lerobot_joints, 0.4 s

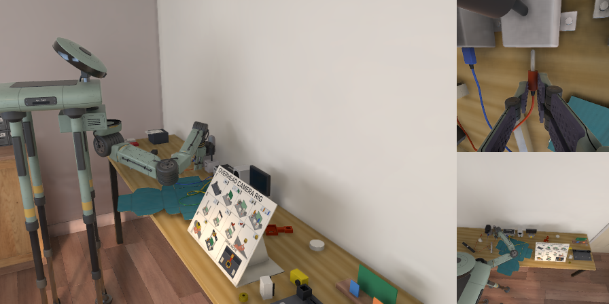R joints 53 76 -75 114 94 -92 -130, 676 91 46, -1 35 -94, 16 -92 -35, 13. Torso joints 582. Base. Camera 226 -1933 796, 28 91 -31, 95 -30 0
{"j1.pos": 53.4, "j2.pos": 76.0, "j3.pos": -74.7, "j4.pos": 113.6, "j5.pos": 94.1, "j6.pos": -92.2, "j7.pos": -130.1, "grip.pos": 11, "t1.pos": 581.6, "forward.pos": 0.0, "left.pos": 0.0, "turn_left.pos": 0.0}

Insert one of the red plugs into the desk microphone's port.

{"j1.pos": 52.2, "j2.pos": 76.3, "j3.pos": -74.9, "j4.pos": 111.5, "j5.pos": 93.5, "j6.pos": -91.7, "j7.pos": -131.1, "grip.pos": 0, "t1.pos": 582.6, "forward.pos": -0.1, "left.pos": 0.0, "turn_left.pos": 0.0}
